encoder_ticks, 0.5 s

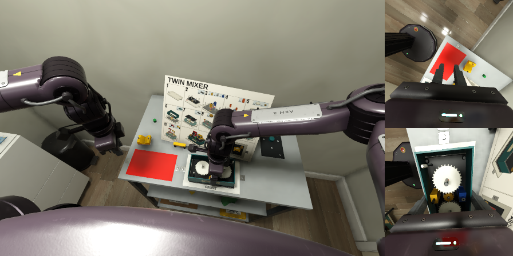R joints 85 16 -116 102 -64 -10 84, 373 -33 49, 0 0 -100, 100 2 0, 99. L joints 117 76 -123 132 -81 0 82, 339 297 192, 0 0 -100, 89 46 0, 24. Torso joints 840. Base. Head 9 56. Camera 124 13 689, 56 9 -83, 16 -99 0
3017,2232,733,3211,1315,1931,3002,99,3382,2913,648,3550,1128,2050,2979,24,840,0,0,2048,2152,2680

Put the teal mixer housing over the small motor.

3013,2229,734,3216,1313,1923,3017,96,3383,2914,648,3552,1127,2049,2980,24,840,0,0,2048,2151,2680
